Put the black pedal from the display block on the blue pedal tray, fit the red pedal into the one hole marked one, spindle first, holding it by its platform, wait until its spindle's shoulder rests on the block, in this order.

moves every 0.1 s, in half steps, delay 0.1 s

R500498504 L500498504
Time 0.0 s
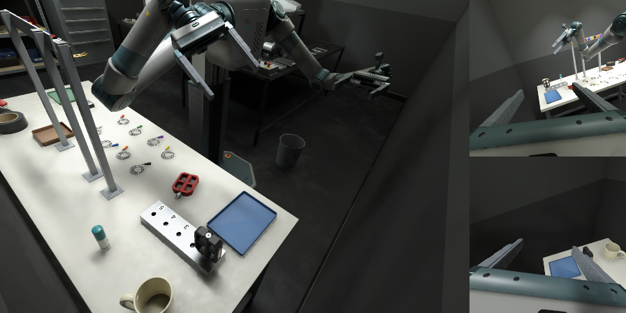C539 R504551385566550444425537445128e408585425 L615575455425508434435511575128e630606568

R493502496
R484510484
R470518467
R460528453 L499498502
R451532443
R447538439
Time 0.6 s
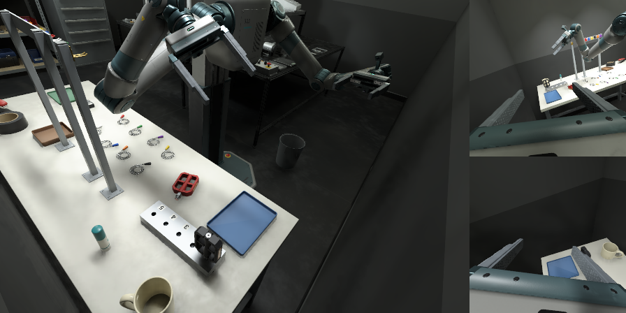C539 R500554380566550444425537445128e408591430 L615575455425508434435511575128e630606568

R450534442
R453532449
R466522463
hold
hold
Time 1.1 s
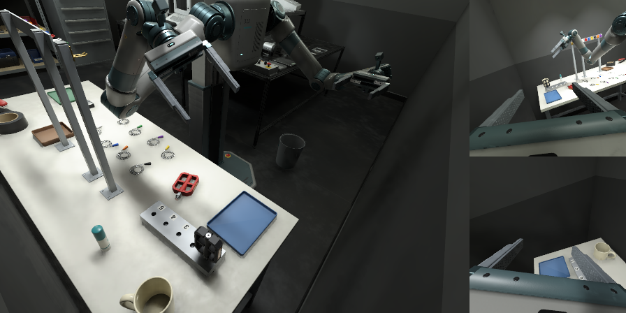C539 R492560370566550444425537445128e408597434 L615575455425508434435511575128e630606568

hold
R499498502
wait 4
R499494506
hold
hold
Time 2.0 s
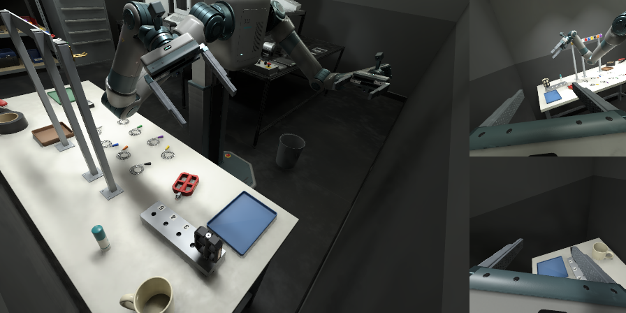C539 R491561368566550444425537445128e408597435 L615575455425508434435511575128e630606568

hold
hold
R500492504 L500494504
R500482504e503486499 L500482504e499484497
R500464504e503468499 L500466504e499466497
R500446504e501450498 L498446503e499448497
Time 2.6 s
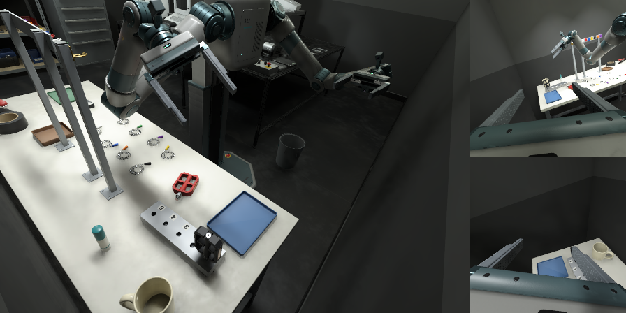C539 R491560369566550444425537445128e408597435 L615574455425508434435511575128e630606568

R500430504e499434493 L498432503e502436497
R498426503e499430493 L498428503e503434495
R499428502e498432495 L501428503e503434495
R499434502e499436497 L501434503e502436497
R501436503e499438497 L501436503e502438497
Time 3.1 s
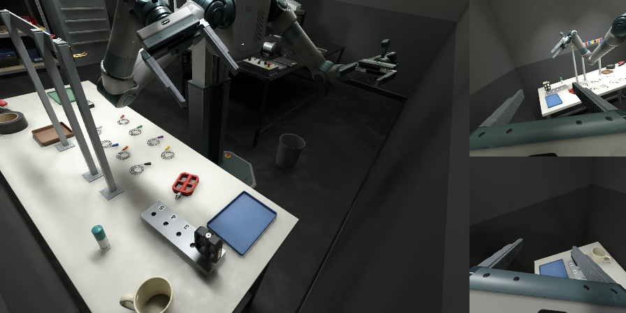C539 R491546369566550444425537445128e408583434 L615560455425508434435511575128e631593568

R500438504e500440500 L498440503e501440498
R500442504e501444503 L500444504e498442499
R500452504e502454508 L498454503e496448500
L500470504
hold
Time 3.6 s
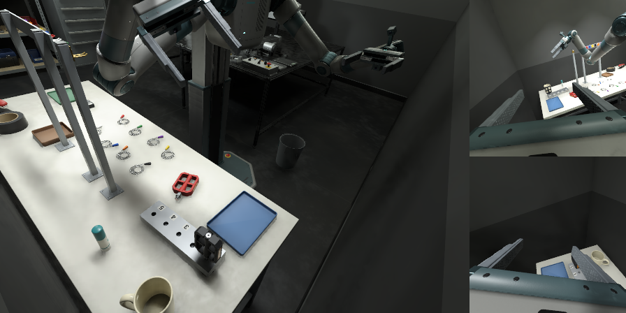C539 R491537369566550444425537445128e408575434 L615551455425508434435511575128e631584568

hold
hold
hold
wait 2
R510512494
R525532484
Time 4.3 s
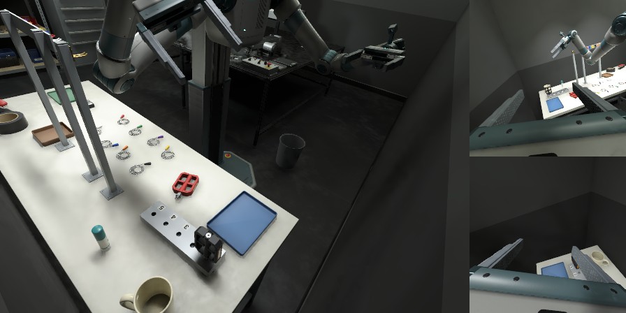C539 R491536369566550444425537445128e408573435 L615550455425508434435511575128e630582568

R544556470
R558572461
R570588452
R575598448502506497500
R562600443516526488500e549544498
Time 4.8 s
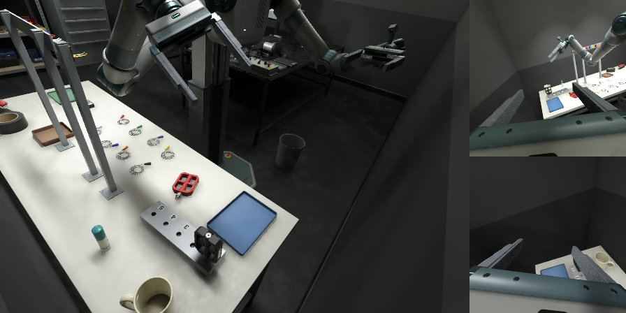C539 R500548362566550444425537445128e411577436 L615550455425508434435511575128e630582568

R543596439532550479500e567550491
R519584442547570469500e580554487
R501572448554582461500e590554486
R489562455554590457500e598558488
R483558461551594453500e607558489
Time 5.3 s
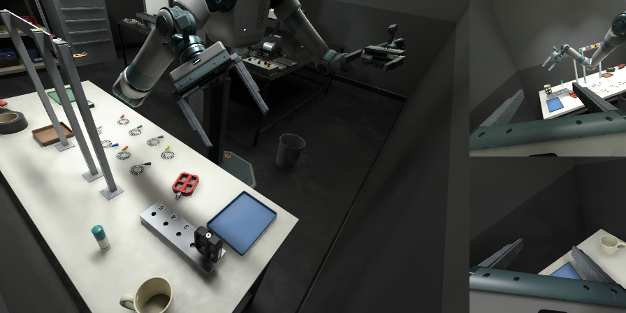C539 R506564351555554437420556478128e422585435 L615550455425508434435511575128e630582568

R480554466548594451500e617558492
R480554470546596450500e624556496
R480552475542596450500e631552500
R480552478538598448500e635546504
R482552483534598448500e639542509
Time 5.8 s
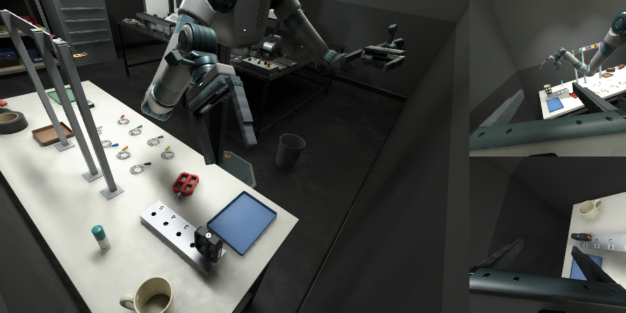C539 R503575344532563429449575543128e443596434 L615550455425508434435511575128e630582568

R483550486530600446500e642536513
R483552490527600447500e643530515
R483550493525600447500e642524517
R484550496520602447500
R487550499518602448500
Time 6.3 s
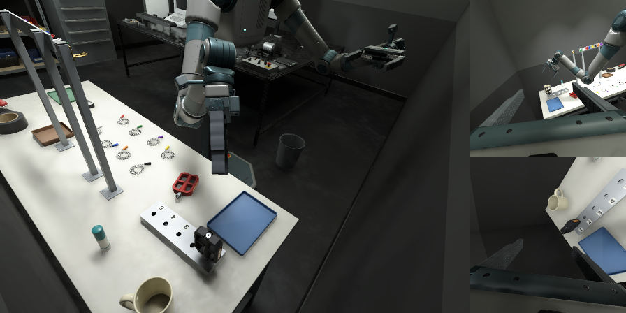C539 R499587340507571430522567571128e474604437 L615550455425508434435511575128e630582568

R488550500513604448500
R489550503511604447500
R493548505508604449500
R496548507505604450500 L499498502
R497548510504606452500
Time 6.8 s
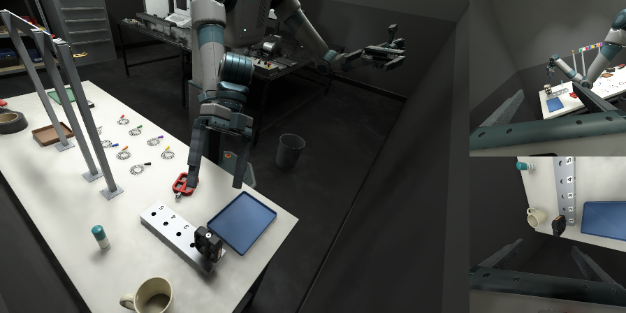C539 R497596340490578438578545544128e494604440 L615550455425508434435511575128e630582568

R499548511501606453500
R501548510498604453500
R506546510497602457500
R511546509495592463500
R518546505494580469500
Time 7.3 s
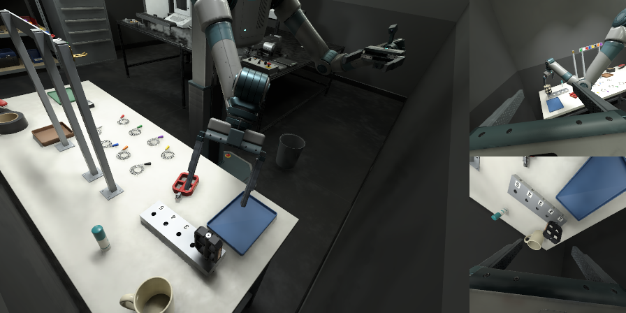C539 R497605341477584450597515480128e515598443 L615550455425508434435511575128e630582568

R521544500497560477500
R521536496497540485500
R516524495498522492500
hold
hold
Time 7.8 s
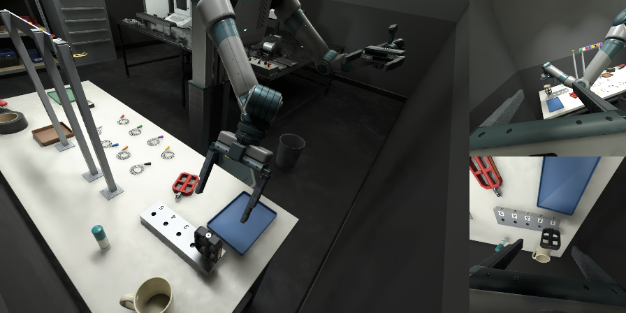C539 R501614340472587459583501444128e524593444 L616550455425508434435511575128e630582568

hold
hold
hold
hold
hold
R497498501
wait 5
R494520490500502500470
